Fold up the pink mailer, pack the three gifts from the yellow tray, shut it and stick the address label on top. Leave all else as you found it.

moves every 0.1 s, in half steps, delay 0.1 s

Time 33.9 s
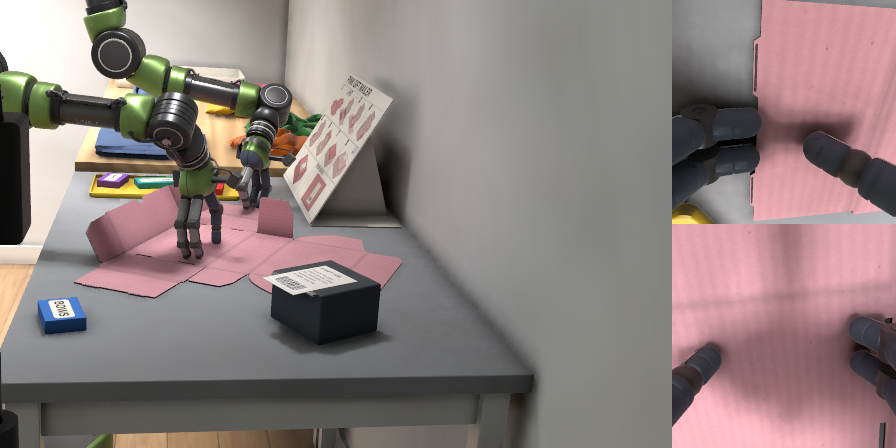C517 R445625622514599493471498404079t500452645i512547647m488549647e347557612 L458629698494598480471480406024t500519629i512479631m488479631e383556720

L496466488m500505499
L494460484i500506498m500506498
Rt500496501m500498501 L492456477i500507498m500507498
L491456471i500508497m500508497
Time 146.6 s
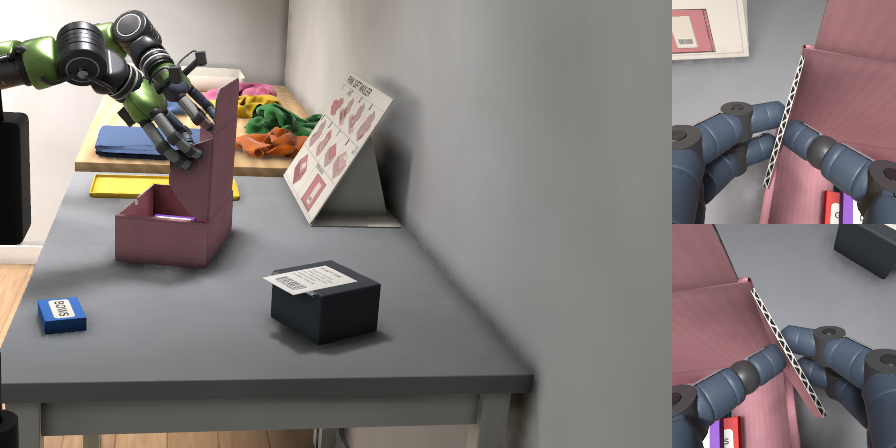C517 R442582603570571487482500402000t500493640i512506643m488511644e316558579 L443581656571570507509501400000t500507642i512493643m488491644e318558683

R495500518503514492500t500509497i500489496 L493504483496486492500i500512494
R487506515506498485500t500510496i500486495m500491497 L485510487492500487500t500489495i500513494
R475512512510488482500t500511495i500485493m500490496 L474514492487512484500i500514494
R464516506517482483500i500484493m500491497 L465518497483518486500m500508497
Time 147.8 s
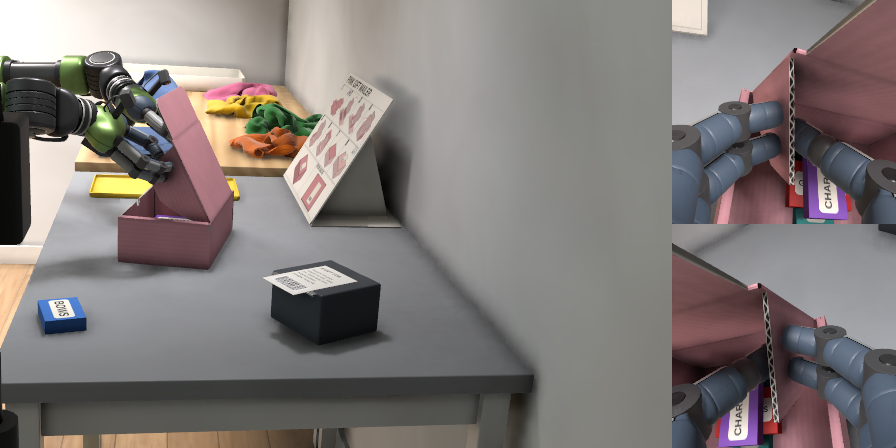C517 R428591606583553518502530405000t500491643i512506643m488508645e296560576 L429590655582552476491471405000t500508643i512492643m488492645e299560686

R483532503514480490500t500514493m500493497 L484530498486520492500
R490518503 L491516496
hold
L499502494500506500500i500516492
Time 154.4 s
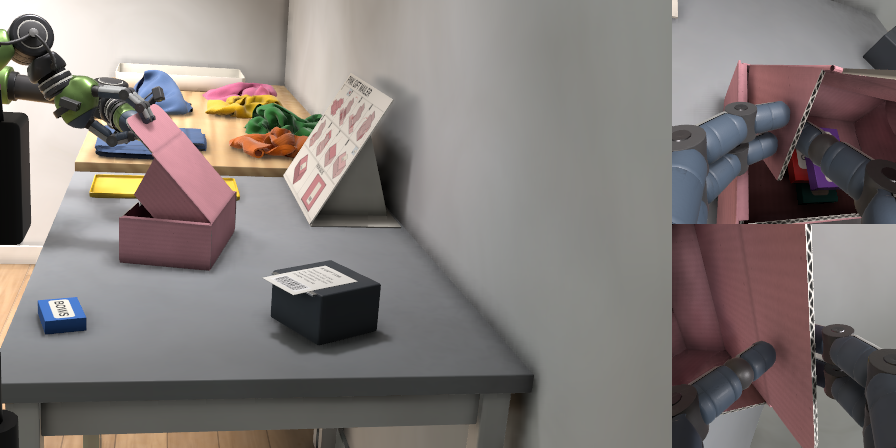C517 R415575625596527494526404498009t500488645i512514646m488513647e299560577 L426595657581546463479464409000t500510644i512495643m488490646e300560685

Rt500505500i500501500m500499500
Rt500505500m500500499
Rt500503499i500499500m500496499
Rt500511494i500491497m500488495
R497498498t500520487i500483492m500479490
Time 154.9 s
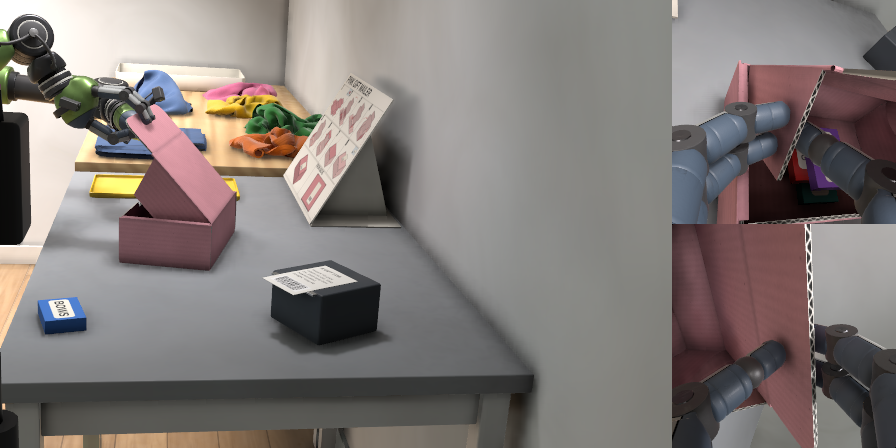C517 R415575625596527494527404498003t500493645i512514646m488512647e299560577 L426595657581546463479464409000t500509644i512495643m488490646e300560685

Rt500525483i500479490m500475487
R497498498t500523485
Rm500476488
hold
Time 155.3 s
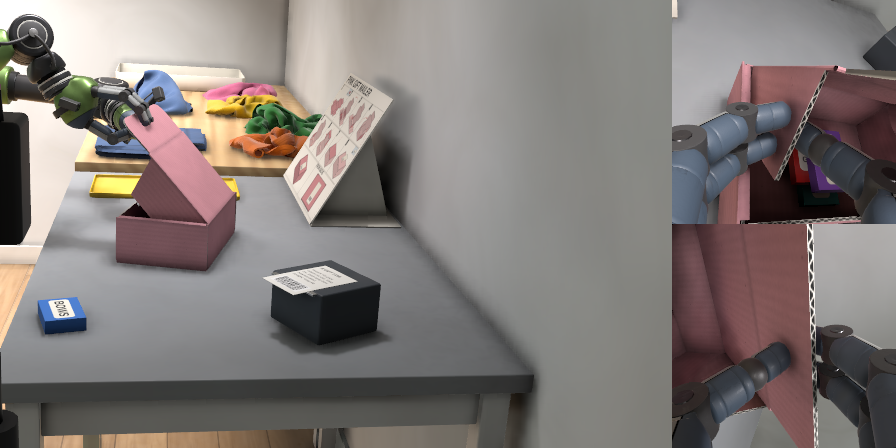C517 R415575625596527494527404498000t500496643i512511645m488510646e299560577 L426595657581546463479465409001t500510645i512495643m488489646e300560686

hold
Lt500496499i500503499m500502500
Lt500499500i500500501m500501500
Lt500502500i500498500m500498500
Lt500503500i500497500m500497500
Lt500504500i500496500m500496500
Rt500521487m500476488 Lt500506500i500493501m500495500
Lt500506500i500492502m500494500
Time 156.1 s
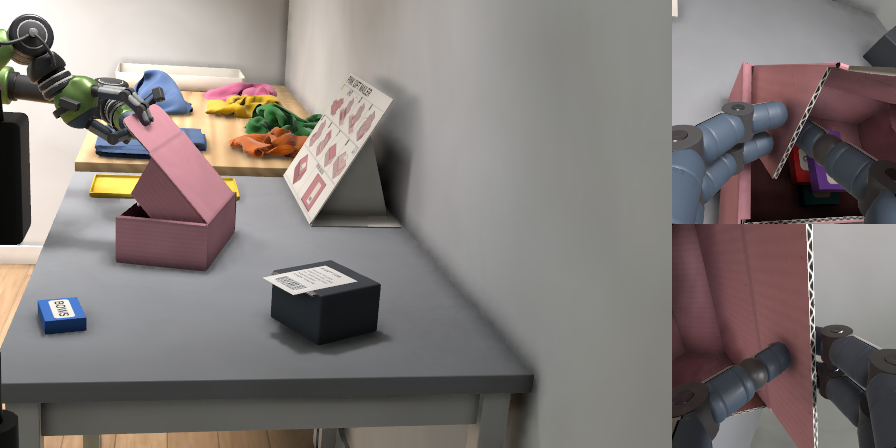C517 R415575625596527493527404498000t500496643i512511645m488510646e299560577 L426596657581546463479464409008t500513645i512492643m488485646e300560686

Li500493502m500497500
Li500495502
Li500496501
Li500497501
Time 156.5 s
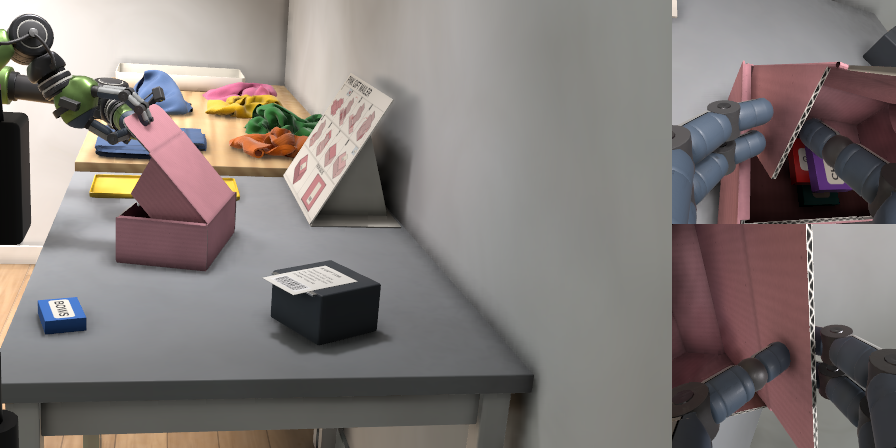C517 R415575625596527493527404498000t500496643i512511645m488510646e299560577 L426595657581546463479464409019t500519645i512483646m488482646e300560685

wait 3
L483486503
L457464506
L441448522500498500500t500510500i500491500m500491500
L442442540499494502500t500518500i500482500m500483500
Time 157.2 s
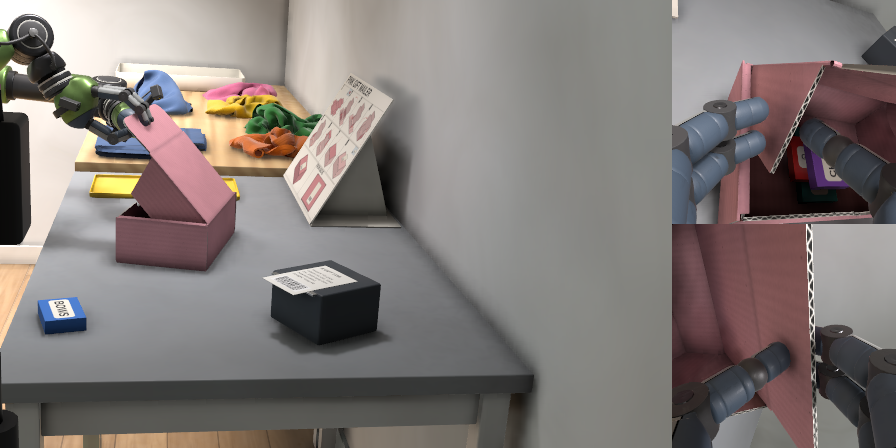C517 R415575625596527493527404498000t500496643i512511645m488510646e299560577 L423593658580546463479464409020t500519645i512482646m488481646e295559685

Rt500520488i500480490m500475487 L466452569499490504500t500525500i500475500m500476500
L495468597500484507500t500522500i500477500m500477500
L530478600504486515500
L564480579510492524500t500507500m500492500
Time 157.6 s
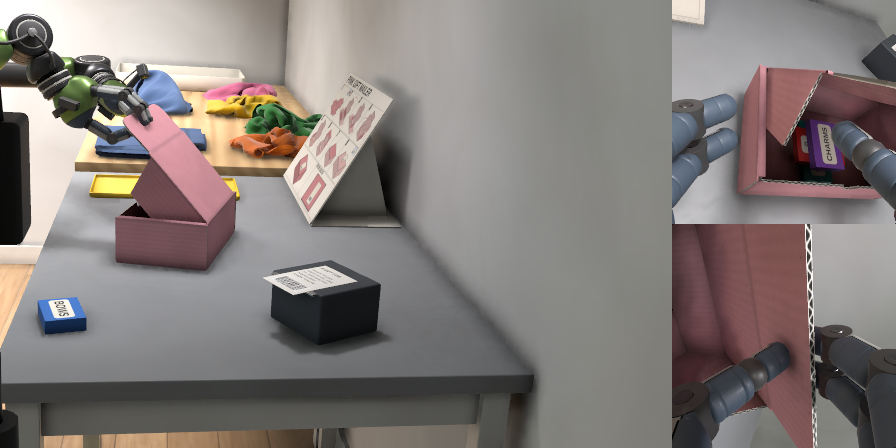C517 R415575625596527494527404498000t500496643i512511645m488510646e299560577 L417585669581549468485464408071t500545645i512457647m488457647e292559683

L590476546513500534500
L603474517517508539500
L609474494518510540500
L611480478521512539500
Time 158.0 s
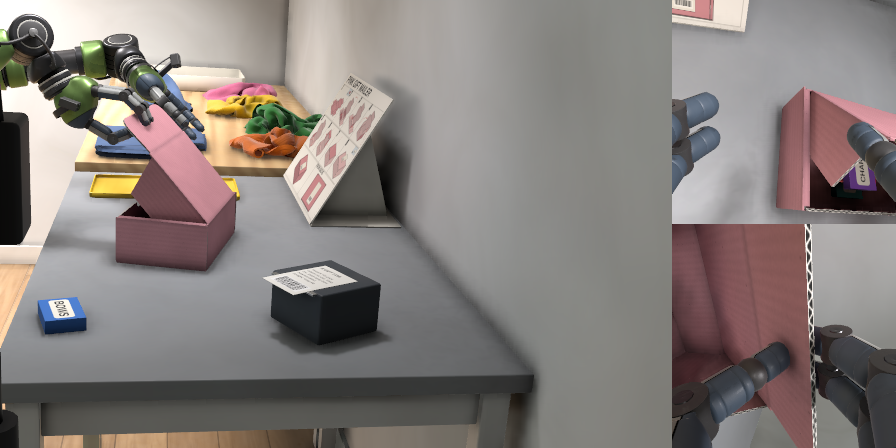C517 R415575625596527493527404498000t500496643i512511645m488510646e299560577 L432582677571565471491468406079t500549645i512452647m488452647e314559689

L604494456523512536500
L592514432525512527500
L573534410525512517500
L559548395524512507500
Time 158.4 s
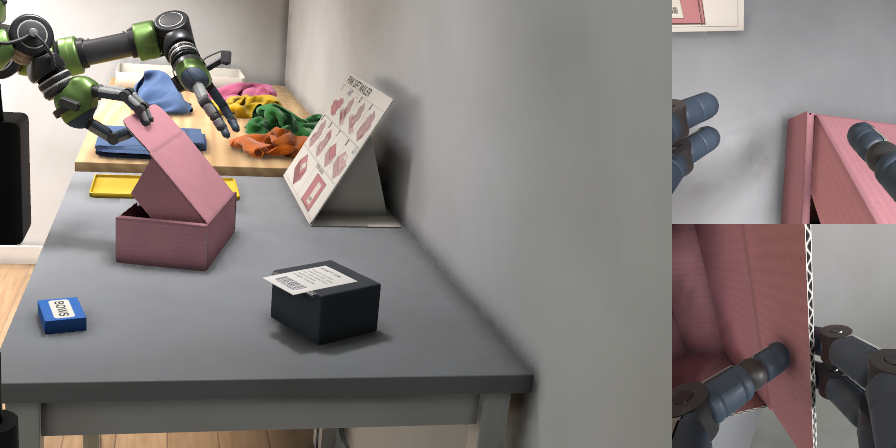C517 R415575625596527493527404498000t500496643i512511645m488510646e298560577 L449583670554581477490479403080t500549645i512452647m488452647e337553689

L550556391523510502500
L545560387524510500500
L545560387524510500500
L545560387523510499500
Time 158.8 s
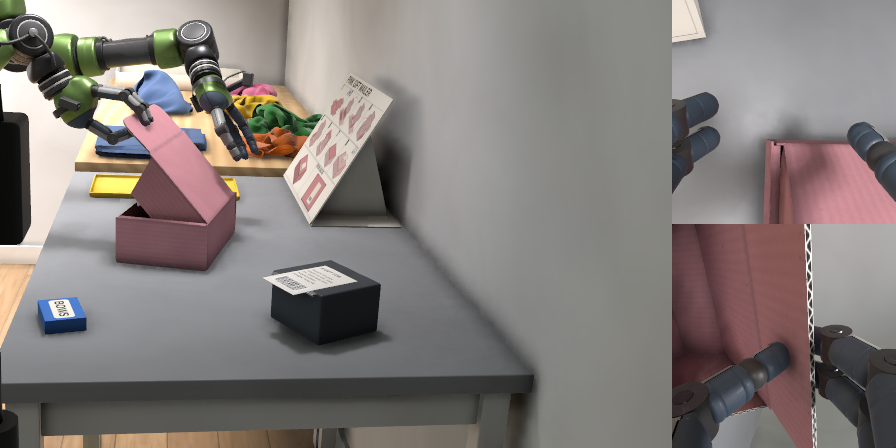C517 R415575625596527493527404498000t500496643i512511645m488510646e298560577 L458593653551585485484492402080t500549645i512452647m488452647e347549682

L525560402520508497500
L489560429515506493500
Rt500519489 L460554460510504490500
L450542484
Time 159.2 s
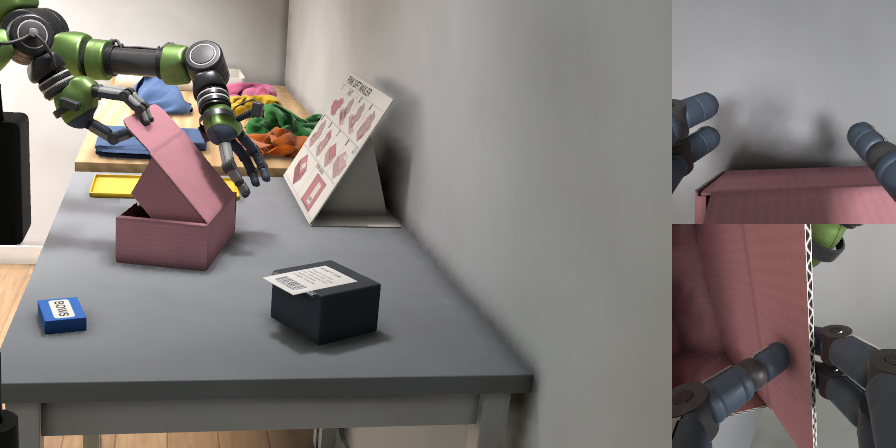C517 R415575624596527494527404498000t500496643i512511645m488510646e298560577 L462603637552585492480504402080t500549645i512452647m488452647e350546676

L460526498
L477512501
L492504501498500499500
hold
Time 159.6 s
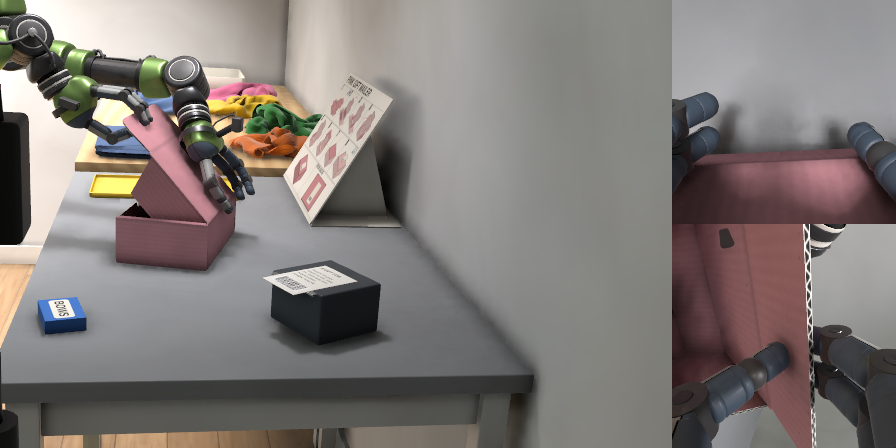C517 R415575624596527493527404498000t500495643i512510645m488509646e298560577 L456608636554584493479505402080t500549645i512452647m488452647e345549676

hold
L497498500
hold
hold
hold
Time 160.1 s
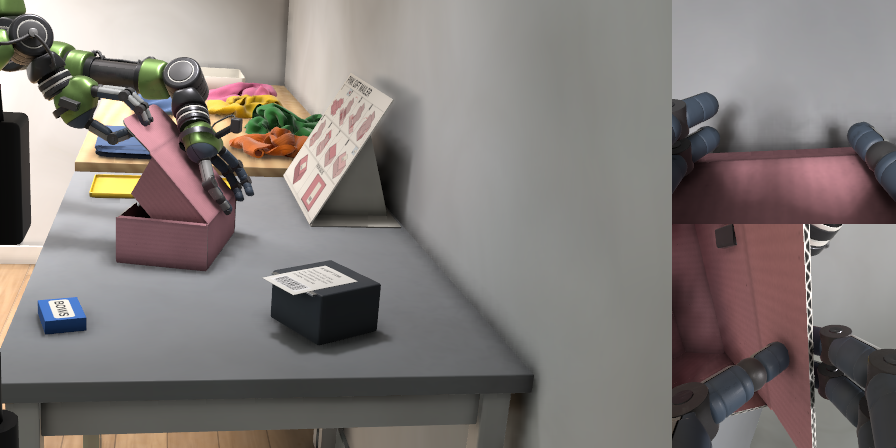C517 R415575624596527494527404498000t500495643i512510645m488509646e299560577 L456608636555583493479505402080t500549645i512452647m488452647e345549676

L496496499
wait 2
Ri500480489m500475486
hold
L500498500
R496502499501502496500
R491512499499504484500 L497498500499500494500
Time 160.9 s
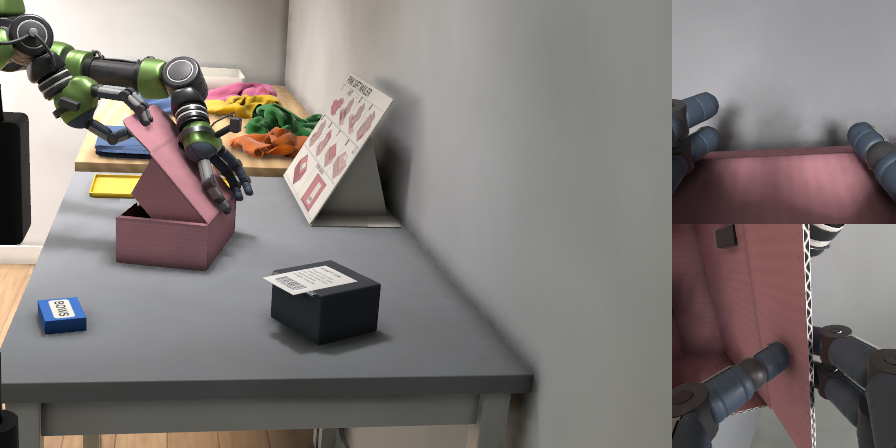C517 R415575624596526493526404498000t500495643i512510645m488509646e298560577 L455608636555583493479505402080t500549645i512452647m488452647e345550676

R484522498496506470500 L494498501499500492500
R482528497496504458500
R486530500496502453500 L496498499501500496500
R491528499496500451500t500519490m500474486
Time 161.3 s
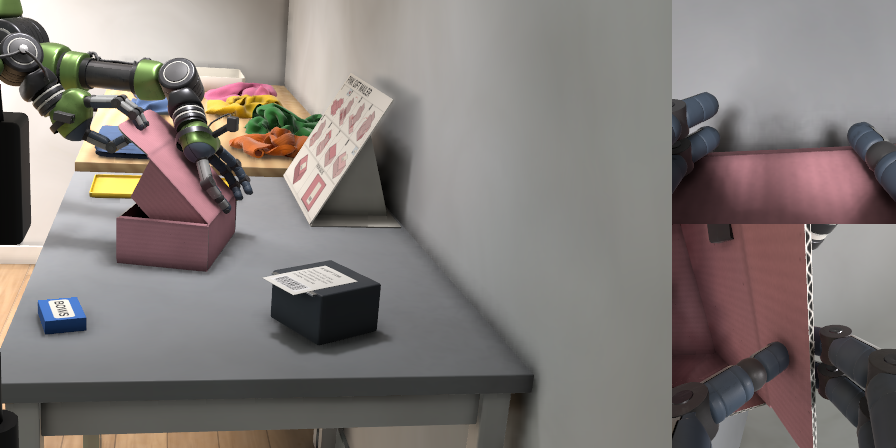C517 R413578624599507490507400500000t500495643i512510645m488509646e294560573 L455607637558581492479505402080t500549645i512452647m488452647e343550677

R496530499496500451500
R496534499495500452500
R496540502497498456500
R495544504495498465500 L497500500500502500500
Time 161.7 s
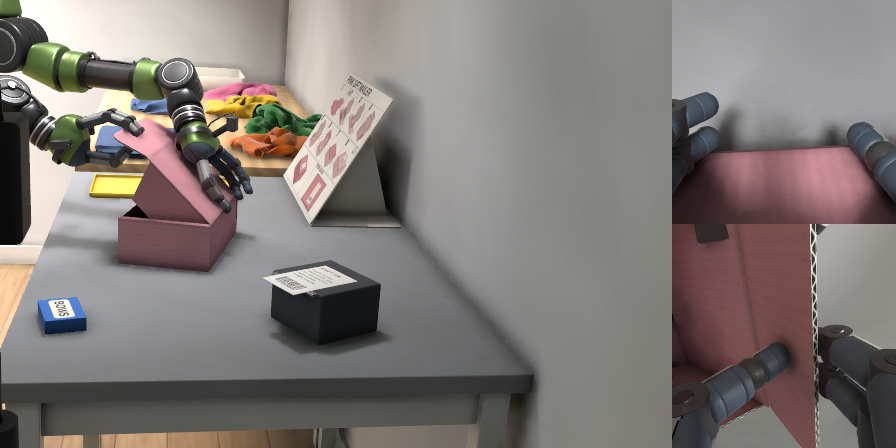C517 R412582624597480490480402502000t500496643i512511645m488510646e293560572 L455607636558581493480506402079t500548645i512452647m488452647e343550677

R498546503498498474500 Lt500501500
R502546501499498484500t500517491i500479489m500473485
R507542500 Lt500502500
R513534499500500500500
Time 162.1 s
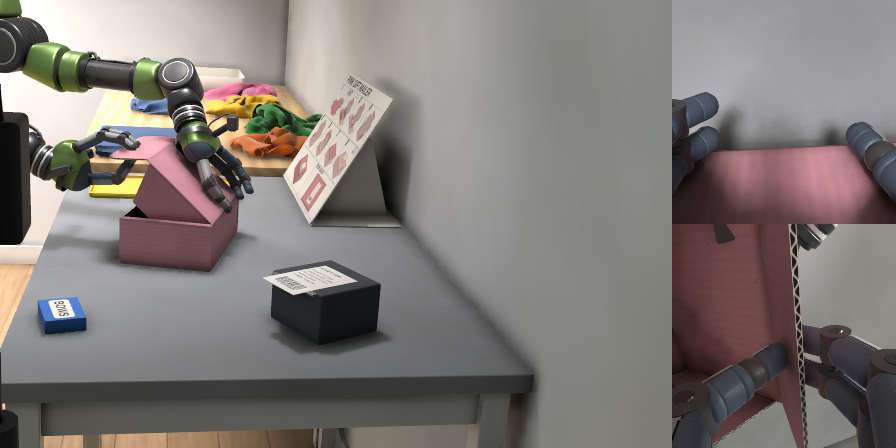C517 R412589624594468491469405503000t500495644i512509644m488509646e295560574 L456607636558581492480506402079t500548646i512452647m488452647e343550677

R516528499499500504500t500519489i500482491m500475486
R518520498500500510500 Lt500502500
R518516498501500516500t500516492i500487495m500481491
R516512499502500521500t500506498i500496499m500494498 L493504500501502498500t500502500
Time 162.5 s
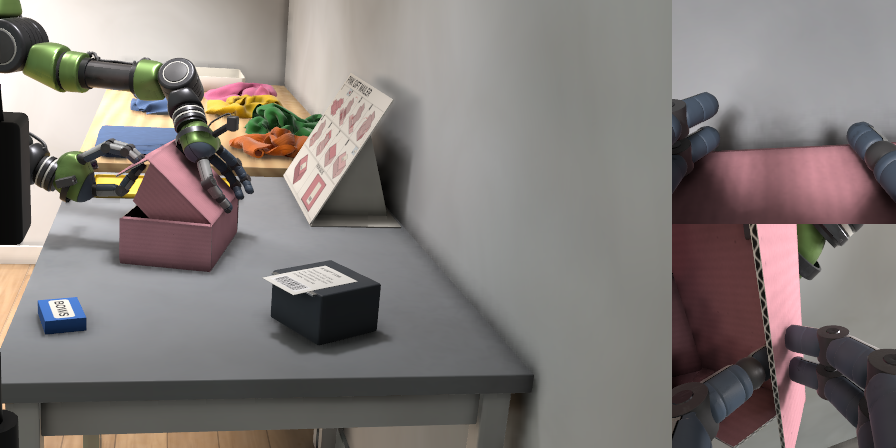C517 R414593624596472491472404503000t500493645i512508643m488508645e297560576 L456607637558581492480505402079t500549646i512452647m488452647e343550677

R514508498503500527500t500500499i500501500m500501500 L491504499500502497500
R511506498503500534500t500500498i500503500m500502500
R507506497504500539500t500502498i500499500m500499500
R503506500505500545500t500501499i500499500m500498500 L493504500
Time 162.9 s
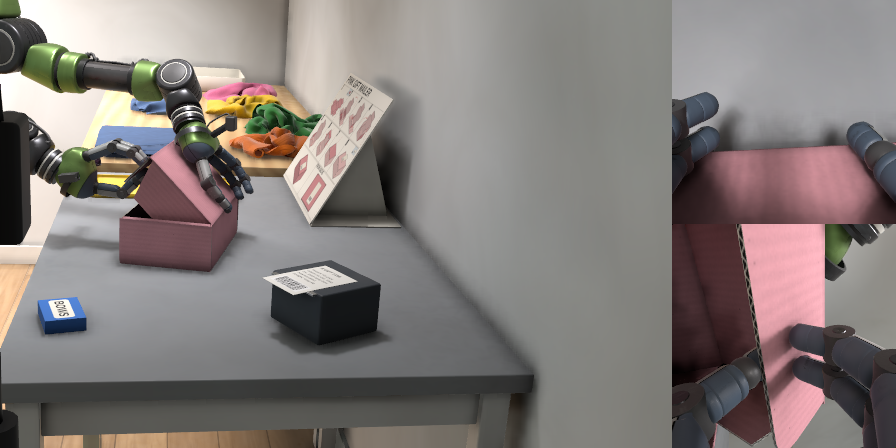C517 R416594624599488491488401501007t500490645i512513644m488514646e296560575 L455607636560580492480505402079t500549646i512452647m488452647e342551677

R503506500505500545500t500495499i500503500m500501500 Lt500503500
R503506500505500545500t500489499i500509501m500505500
R503506500505500545500t500492499i500507501m500502499 L493504500502502501500t500503499
R502504501505500545500t500489499i500512501m500506499
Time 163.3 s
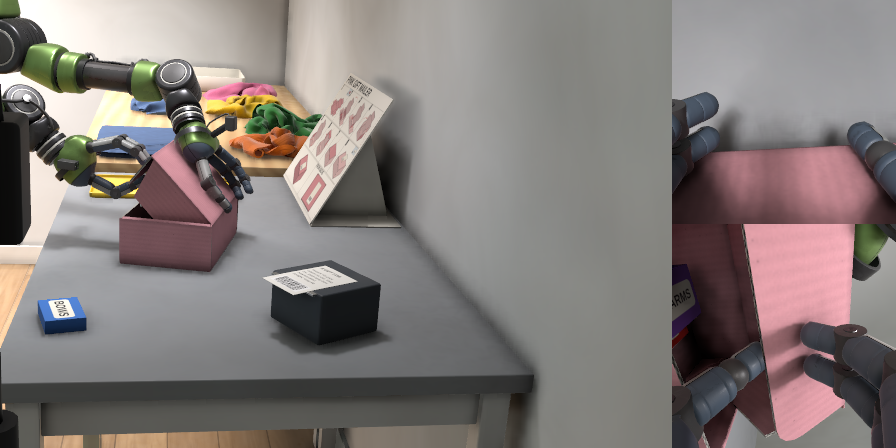C517 R416595624599512490512401499024t500480645i512521646m488521647e296560575 L455607637560580492480505402080t500549646i512452647m488452647e342551677

R502502501505500545500t500493500i500510501m500506499 L493504500
R499500502506500543500i500510501m500507500
R499502502506498541500t500498501i500507501m500505500 L493504500501502498500
R496512502505498535500i500506501 L491504499499502484500t500502500
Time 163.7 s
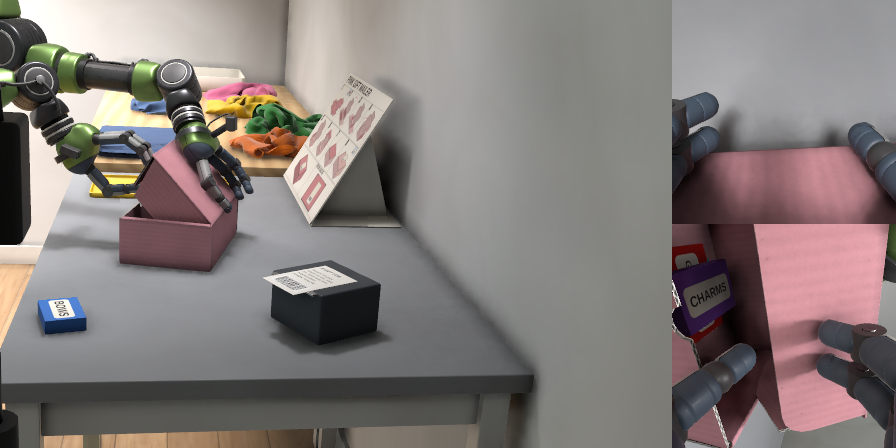C517 R415596624593535491535406496039t500473645i512530646m488529646e300560578 L455607637560580492480505402080t500549645i512452647m488452647e342551677

R493526503503500531500 L487506498497502469500
R489536502501500523500m500498501 L486506500497502459500
R487540501502500518500m500496501 L486506500497502456500
R487540501 L486506500498502457500
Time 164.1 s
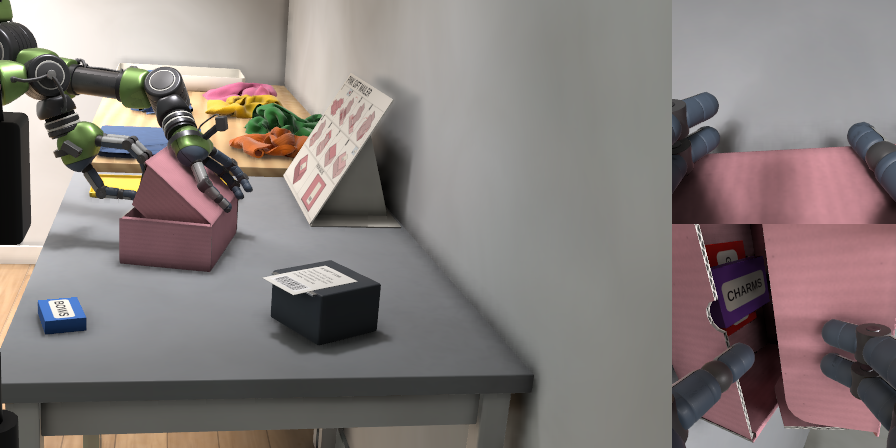C517 R413601624587548492548412495040t500473646i512531646m488529647e302559579 L455607637573568491481507402080t500549645i512452647m488452647e335554678

R489542502 L487506501497502459500
R489544502500500500500 L487506501496504458500
R489542502499500494500i500504502 L489506502494506459500
R492530501 L489506502497506469500
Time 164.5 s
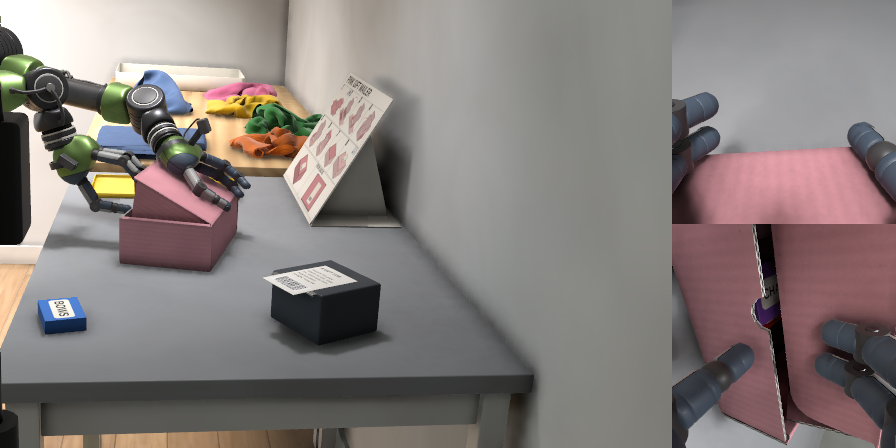C517 R411609624587549492549413495038t500473646i512530646m488526647e301560579 L454606636586550488482509402080t500549645i512452647m488452647e328556680

R496516502i500505502 L492506501498504482500
hold
L494504501t500502500
Ri500507501 L494504501
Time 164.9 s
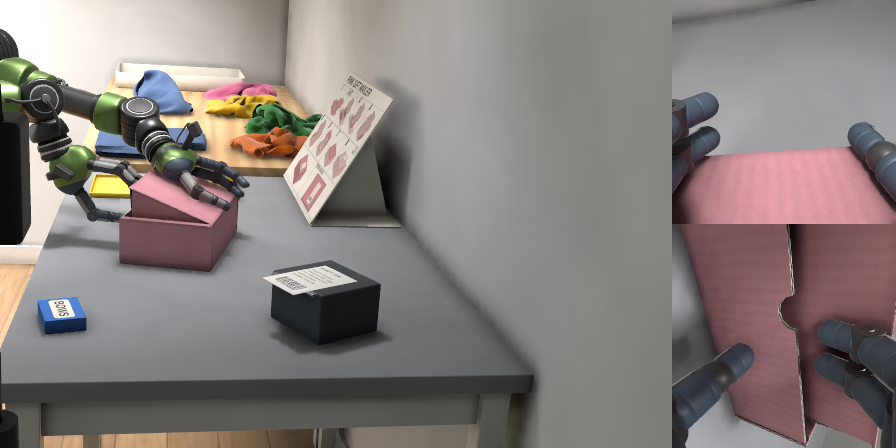C517 R410611624587548492548412496038t500473646i512529647m488526647e300560578 L454606637589543487482509402080t500549645i512452647m488452647e327557680

hold
R492496501 L496504499499504494500
R472492502i500508501 L498504499498506489500
R451484490t500504500i500497501m500496500 L497504500497510480500
R438474463i500495500 L496504502494514474500
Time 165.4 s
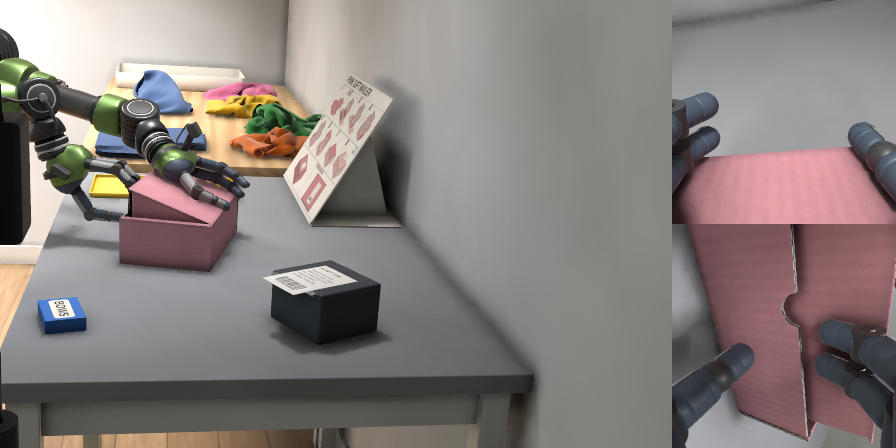C517 R407610624587548492548412496038t500473646i512532647m488526647e298560576 L454606636591540485480509402080t500549645i512452647m488452647e327557680

R432466437i500494500 L495504504491518467500
R433462421i500493499 L493504503492520463500
R445466429t500504499i500497499m500497499 L492504504492522463500
R465478456t500501500i500497500m500499500 L494504505494520464500
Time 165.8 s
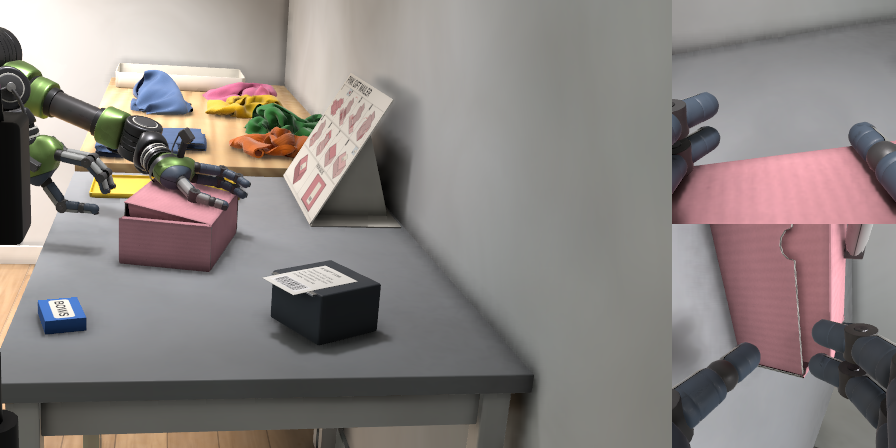C517 R396604613587548492548413495029t500477645i512524647m488522647e285559568 L454607636594522474472509404081t500550645i512452647m488452647e329556681

Ri500498500 L494504505495518469500
L495506507497514473500
Rt500499500 L497504505498510482500
Lt500500501
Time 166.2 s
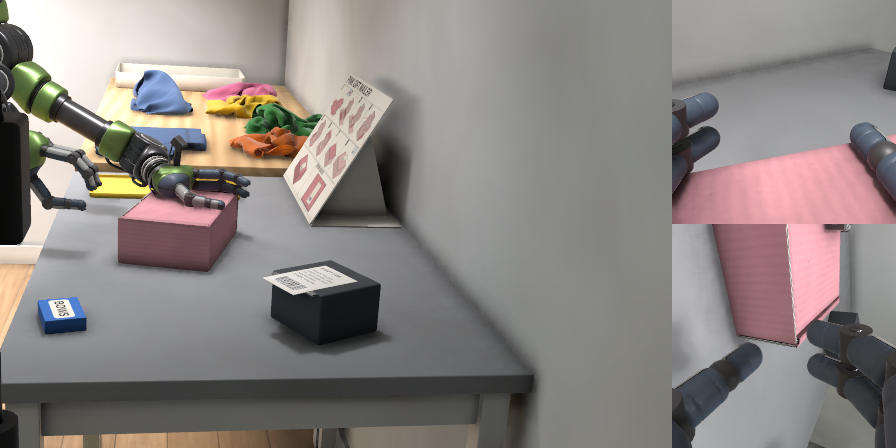C517 R394603611587548492548412495027t500478645i512522647m488522647e283558566 L454607637594508467466511407082t500551645i512452647m488452647e335554681

hold
L495504504t500499500
Lt500499500
L495504504t500498500
Lt500498500
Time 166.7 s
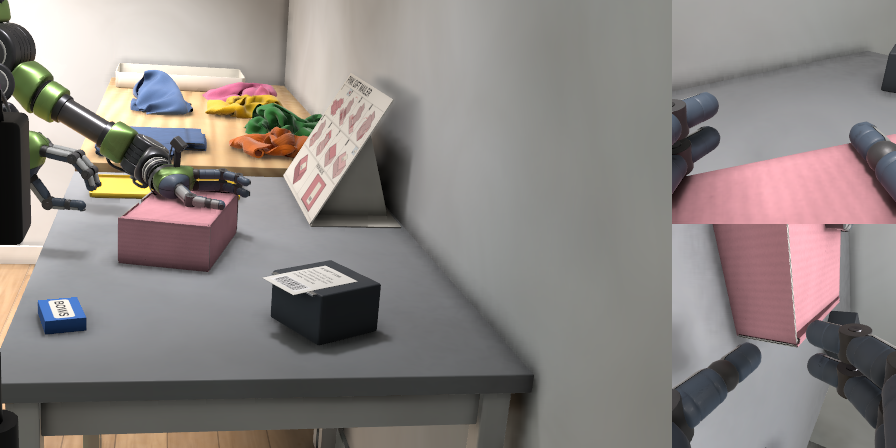C517 R394603611587548492548412495028t500477645i512522647m488522647e283558566 L454607636594508466465512407081t500550646i512452647m488452647e335554681

hold
hold
R500498503
Lt500498499
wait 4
L492476504t500490500i500509500m500508500
R502500494 L489452505498502499500t500487500i500512500m500512500
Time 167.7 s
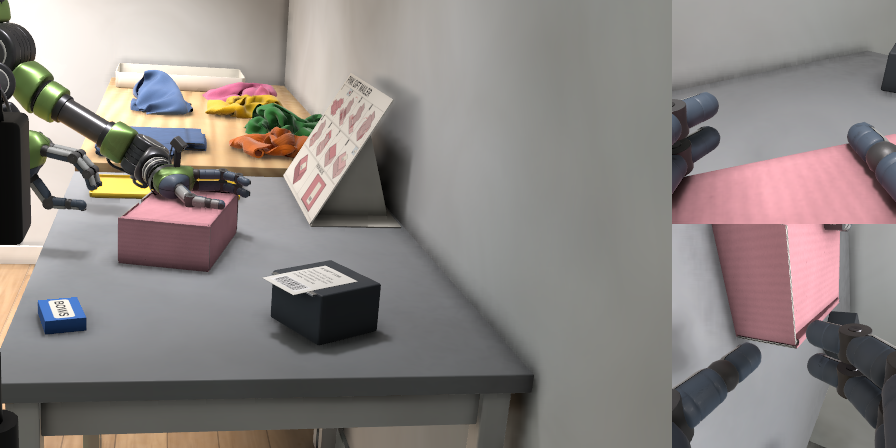C517 R394603611587548492548412495028t500477645i512522647m488522647e283558566 L454606636594508466465512407079t500549645i512452647m488452647e335554682

R517500458501490498500 L479436505500500510500t500487501i500512500m500512500
R533498418500480497500 L469436505504496525500t500488500i500512500m500512500
R547496384500470497500 L458450507506492536500t500488500i500512500m500512500
R552496370500468497500 L454464509508488540500t500496500i500504500m500504500
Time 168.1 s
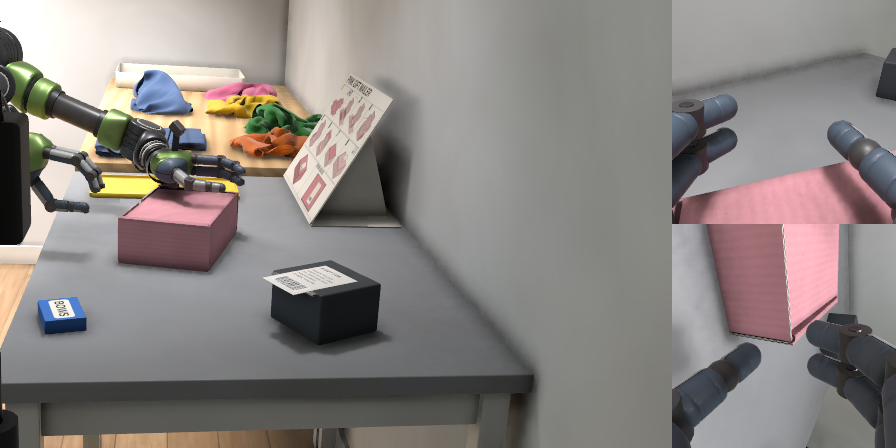C517 R398603604588548498548412499028t500477645i512522647m488522647e279558568 L450598637593516467465510407049t500533645i512467647m488466647e322558683

R556496368500466497500 L456474511509488543500t500496499i500503499m500503499
R558498369500468497500 L458480512508488545500t500497500i500503500m500504500
R558496372500468497500 L458482512508490545500t500498500i500502500m500502500
R557498371500468497500 L458482512508490545500t500495499i500504499m500505499
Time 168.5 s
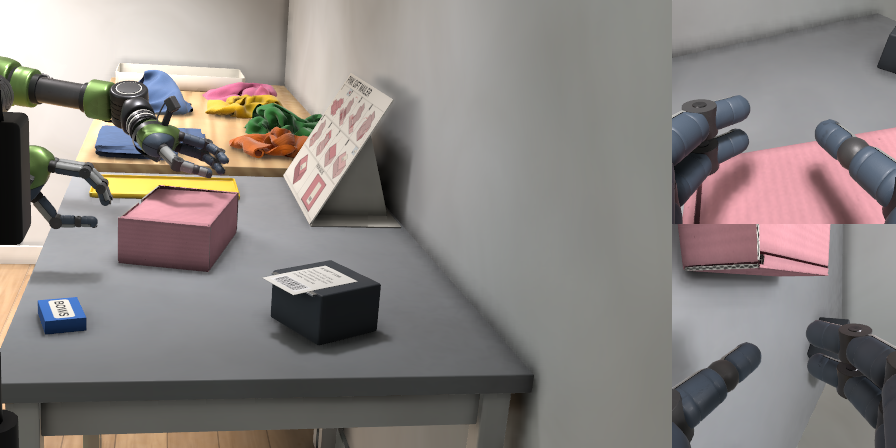C517 R408603582587547515546412507028t500477645i512522647m488522647e283559576 L443594639588540474469506405038t500527645i512472646m488472646e314559684

R555496370500466497500 L456482511509490546500t500499500i500503500m500503500
R555496370500466497500 L456480511509488546500t500498500i500502500m500502500
R555496370500466497500 L456482511508488547500t500495499i500504500m500504500
R557496371500468497500 L457482509508488547500t500500501i500501500m500501500
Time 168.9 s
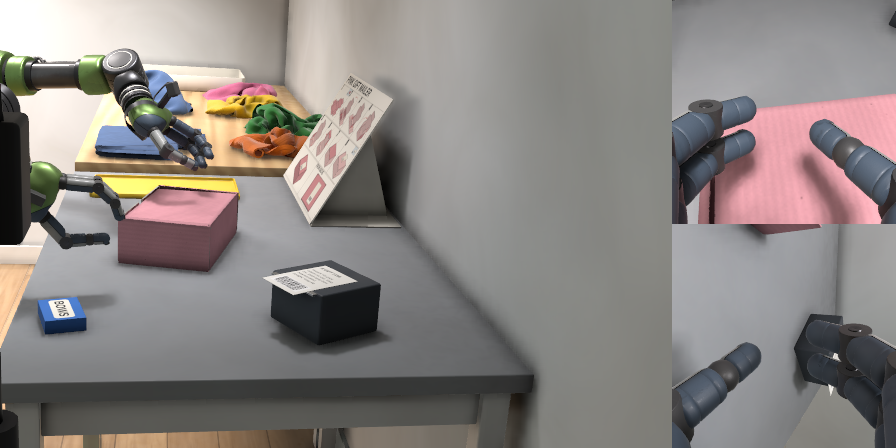C517 R418603562583545532542411515028t500477645i512522647m488522647e300560574 L436592641576562481473504404032t500524645i512475646m488475646e313559684

R557496371500468497500 L459482510508490547500t500496499i500504499m500504499
R557496371500468497500 L459482510509490546500t500503501i500499500m500499500
R557496371498468499500 L459484513509490546500i500499501
R554496379498468499500 L458484512509488546500m500498501
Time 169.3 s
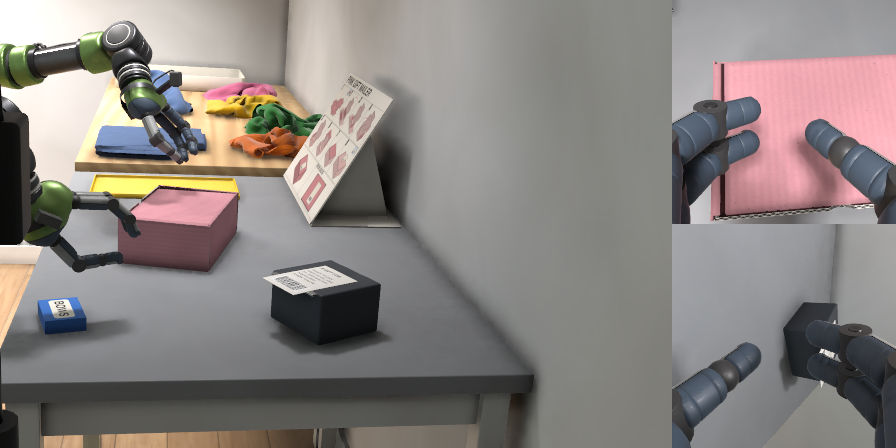C517 R428602540576543548537410523028t500477645i512522647m488522647e320555560 L429589643557581489478502402029t500523645i512477646m488477646e317559683

R537496413498478499500 L458484512509488546500
R518496454 L459484510509490546500
L459482513509490546500
L456482513508490545500
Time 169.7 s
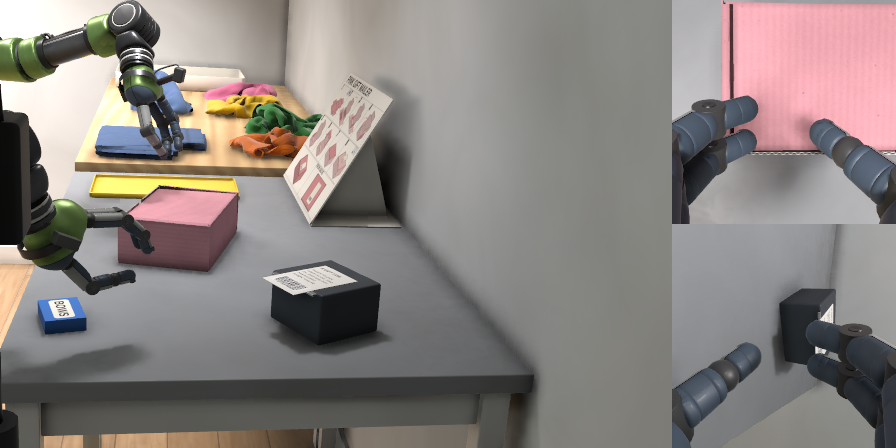C517 R434602526570543557533410527028t500477645i512522647m488522647e331549550 L421587644535594496484502401032t500525645i512476647m488476647e324557681

L458484514507490546500
L460486511508490545500
L473490508507494532500
L485494504505496518500
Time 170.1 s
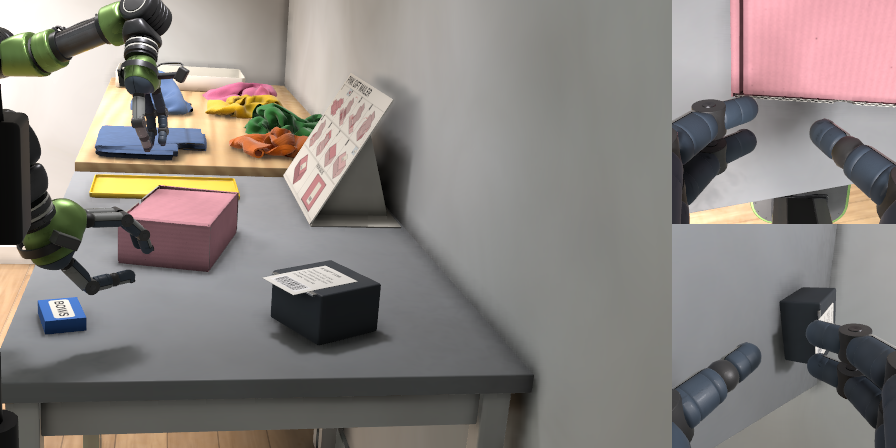C517 R434602527570543556533410528028t500477645i512522647m488522647e331549550 L414585646510600502489503401032t500525645i512476647m488476647e331555680

hold
hold
hold
hold
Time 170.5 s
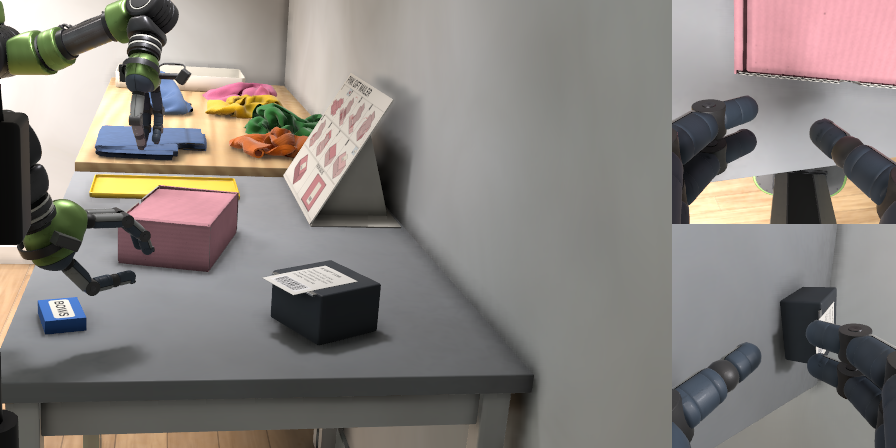C517 R434602527570543556534410527028t500477645i512522647m488522647e331550550 L413585647505600503490504401032t500525645i512476647m488476647e331555680

hold
hold
L500500503
hold
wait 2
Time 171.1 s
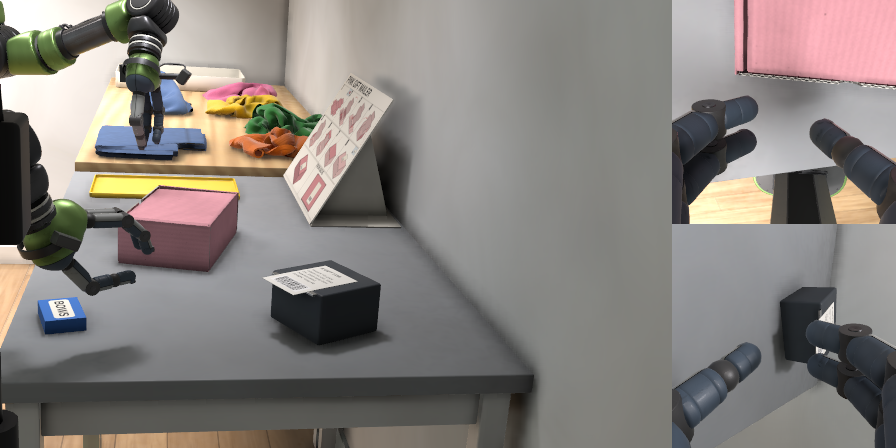C517 R434602527570543556534410527028t500477645i512522647m488522647e331550550 L413585647505600503490504401032t500525645i512476647m488476647e332555680

hold
B506499500
B517498500
B531497501
B541496501
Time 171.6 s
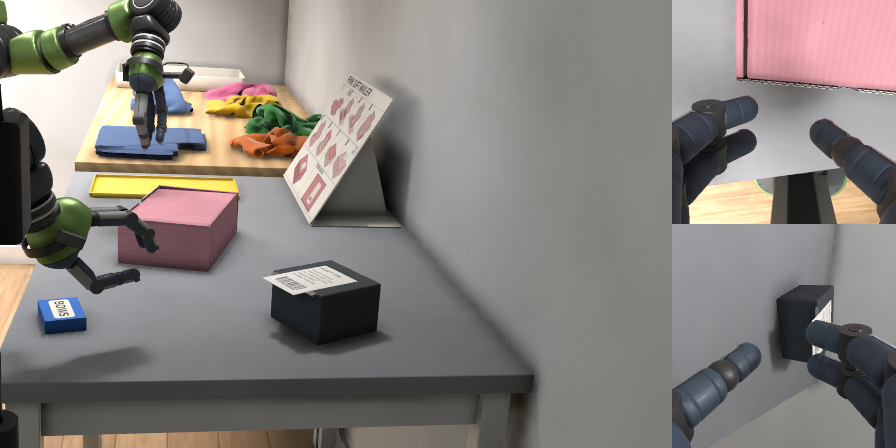C517 R438601526571543556533410528028t500477645i512522647m488522647e337549549 L418584646506600503490503401032t500525645i512476647m488476647e338555679

B548495501
B551494501
R499498502 B550495501
B545495501
